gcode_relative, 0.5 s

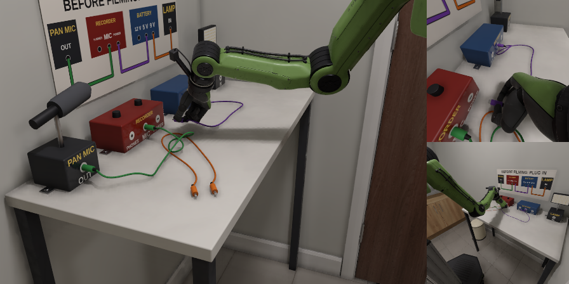R 531 -415 29, 55 9 -83, -38 -85 -35, 0, tips 18 37 106, 19 58 107, 7 45 64, -10 43 57. Base. Camera 451 581 419, -1 -91 -41, -100 2 -2

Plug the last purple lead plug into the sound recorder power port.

G91 G1 X-83.9 Y-27.6 Z1.6 A-5.4 B2.5 C-6.0 S0.0
